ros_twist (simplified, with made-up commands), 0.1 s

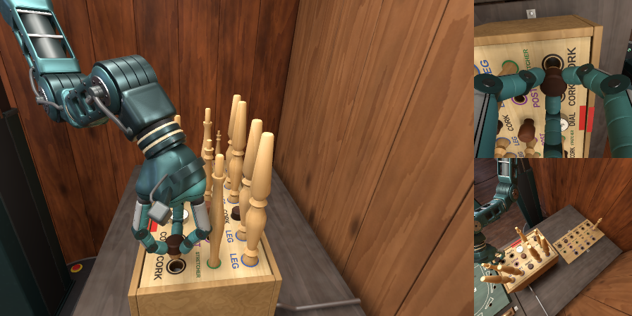R 453 -425 262, 0 -4 -100, -84 55 -2, 22, tips 0 -18 151, 17 10 152, -18 10 151. Base. Camera 486 -723 557, 16 88 -44, 99 -14 8

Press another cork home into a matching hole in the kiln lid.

twist: {linear: {x: -0.003, y: -0.004, z: -0.053}, angular: {x: 0.00, y: 0.00, z: 0.00}}
gripper: {position: 0.027}
thumb: {thumb_x: 0.000, thumb_y: 0.000, thumb_z: 0.000}
index: {index_x: 0.000, index_y: 0.000, index_z: 0.000}
middle: {middle_x: 0.000, middle_y: 0.000, middle_z: 0.000}
cmd_vel: {linear: {x: 0.000, y: 0.000}, angular: {z: 0.00}}
